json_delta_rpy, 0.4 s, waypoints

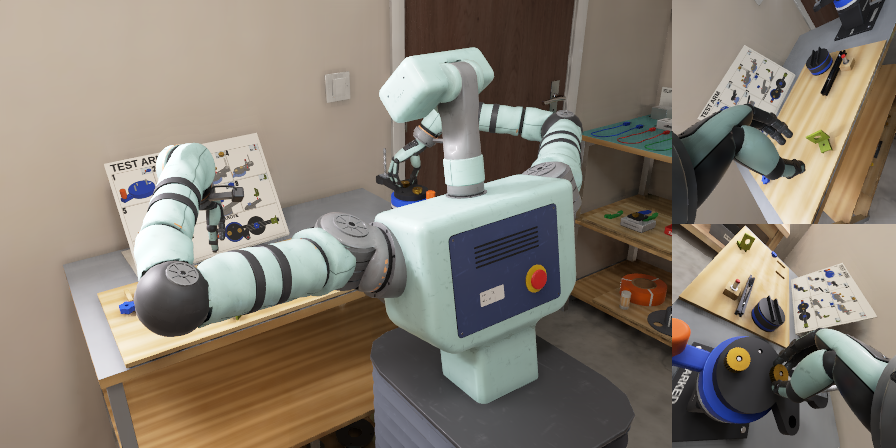R 537 -215 157, 0 -1 -100, 43 90 0, 15, tips 7 26 103, 19 53 105, 3 55 105. L 340 359 230, 0 0 -100, -91 42 0, 32, tips 12 -17 105, 20 -62 106, 6 -62 105. Base. Camera -638 628 692, 80 -43 -41, -49 -87 -5

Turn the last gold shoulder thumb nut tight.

{"right": {"position": {"x": 3.3, "y": -0.8, "z": 0.3}, "rotation": {"roll": 0.5, "pitch": -0.3, "yaw": -7.3}, "grip": 0.02, "thumb": {"thumb_x": 11.6, "thumb_y": 11.5, "thumb_z": -3.4}, "index": {"index_x": -2.4, "index_y": -8.1, "index_z": -2.4}, "middle": {"middle_x": 0.2, "middle_y": -2.3, "middle_z": -1.2}}, "left": {"position": {"x": 1.8, "y": 0.0, "z": -0.6}, "rotation": {"roll": 0.0, "pitch": 0.1, "yaw": 0.0}, "grip": 0.41, "thumb": {"thumb_x": 0.2, "thumb_y": 0.7, "thumb_z": 0.0}, "middle": {"middle_x": 0.0, "middle_y": -0.2, "middle_z": 0.0}}}
